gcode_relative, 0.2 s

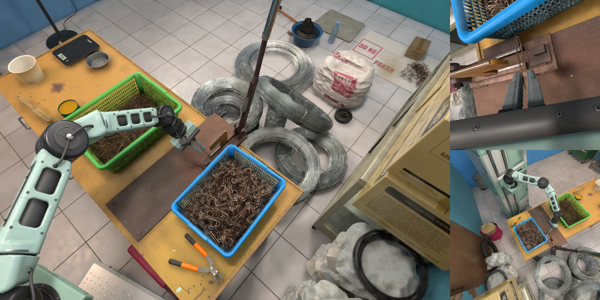R 887 -173 69, 13 -57 -81, -90 29 -34, 8. Camera 432 -508 996, 46 23 -86, 43 -90 -1

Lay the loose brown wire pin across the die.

G91 G1 X12.7 Y-4.9 Z-3.4 A0.0 B0.0 C0.0 S6.0
